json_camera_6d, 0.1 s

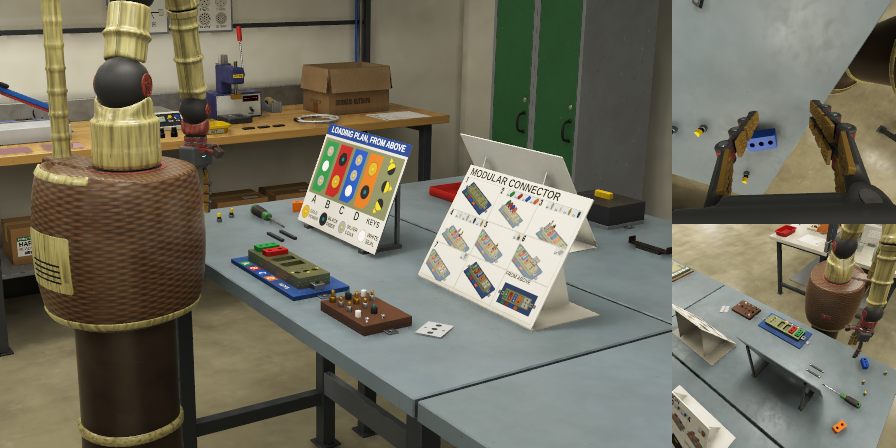R -389 -43 2636, -1 98 22, -48 18 -86, 76. Base. Camera 725, 0 -97 -26
{"arm": {"position": [-0.389, -0.043, 2.636], "rotation": [0.878, 0.114, -0.466, -0.479, 0.184, -0.858], "gripper": 0.076}, "base": [0.000, 0.000, 0.000]}

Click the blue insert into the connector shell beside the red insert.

{"arm": {"position": [-0.417, -0.050, 2.681], "rotation": [0.902, 0.120, -0.416, -0.432, 0.188, -0.882], "gripper": 0.076}, "base": [0.000, 0.000, 0.000]}
